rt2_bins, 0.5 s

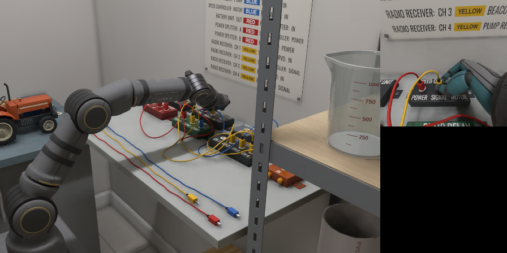R 679 80 48, 24 68 -69, 94 -35 -1, 0, tips 13 30 104, 13 48 105, 5 37 53. Base. Camera -134 -864 511, 56 73 -39, 80 -61 0

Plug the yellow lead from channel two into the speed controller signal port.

0 127 128 122 128 128 128 255 128 128 128 128 128 128 128 128 128 128 128 128
